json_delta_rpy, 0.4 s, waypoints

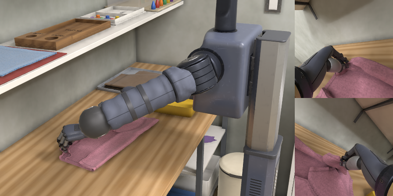R 519 -85 90, 52 -2 -85, 84 -13 52, 0, tips 15 40 125, 21 53 126, 4 49 125, -12 47 121, -27 49 109. L 592 227 43, 51 -1 -86, -69 -61 -40, 0, tips 17 -39 126, 24 -53 126, 5 -53 126, -13 -47 122, -28 -49 109. Base. Camera -294 1288 798, 41 -83 -39, -90 -44 -2

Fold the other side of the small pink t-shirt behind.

{"right": {"position": {"x": -34.1, "y": 1.2, "z": -28.3}, "rotation": {"roll": -0.5, "pitch": -4.7, "yaw": 0.5}, "thumb": {"thumb_x": 5.9, "thumb_y": 41.5, "thumb_z": -23.5}, "index": {"index_x": -3.0, "index_y": -26.3, "index_z": -12.2}, "middle": {"middle_x": 1.6, "middle_y": -9.6, "middle_z": -5.1}, "ring": {"ring_x": 0.0, "ring_y": 0.3, "ring_z": 0.4}, "little": {"little_x": 0.1, "little_y": 0.0, "little_z": 0.0}}, "left": {"position": {"x": -5.2, "y": 0.3, "z": 0.2}, "rotation": {"roll": 0.7, "pitch": -4.9, "yaw": -2.0}, "thumb": {"thumb_x": 0.4, "thumb_y": -25.6, "thumb_z": -10.7}, "index": {"index_x": -4.3, "index_y": 15.2, "index_z": -6.2}, "middle": {"middle_x": 0.3, "middle_y": 6.7, "middle_z": -3.3}, "ring": {"ring_x": 0.0, "ring_y": 0.2, "ring_z": -0.1}, "little": {"little_x": 0.1, "little_y": 0.0, "little_z": 0.0}}, "base": {"forward": 0.1, "left": 0.0, "turn_left": 0.0}}
